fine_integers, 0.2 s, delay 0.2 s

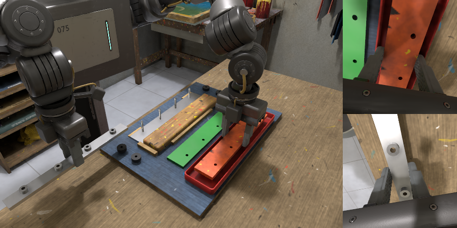R 447 -225 90, 0 0 -100, 99 15 0, 27. L 626 129 50, 0 0 -100, 99 14 0, 49. Camera 904 -339 507, -60 54 -59, 67 74 -2
44698,-22515,9030,20478,23810,14,2719,62636,12917,4970,20584,23720,-40,4877

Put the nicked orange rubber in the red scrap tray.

44670,-22509,9110,20475,23806,14,0,62653,13044,4027,20556,23720,-17,3909
